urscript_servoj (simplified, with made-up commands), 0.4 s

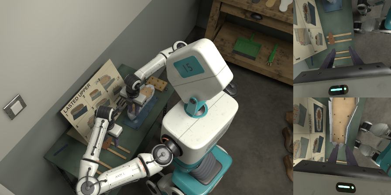R joints 106 -1 -94 88 -75 87 -17, 379 83 142, 1 0 -100, -97 -25 -1, 28. L joints 105 74 -85 131 106 -101 -17, 320 293 166, 0 -1 -100, -97 -25 0, 56. Torso joints 305. Base. Camera -216 607 1359, 41 -43 -81, -71 -70 1
right: servoj([1.8428, -0.0128, -1.6332, 1.5413, -1.3023, 1.5126, -0.2898])
right: rq_move(198)
left: servoj([1.8388, 1.2939, -1.4910, 2.2812, 1.8520, -1.7687, -0.2936])
left: rq_move(144)
set_torso([0.305])
set_base([0.000, 0.000, 0.0000])

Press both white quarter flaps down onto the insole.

right: servoj([1.8601, 0.0439, -1.6103, 1.5358, -1.2801, 1.5489, -0.3436])
right: rq_move(103)
set_base([0.000, 0.000, -0.0001])
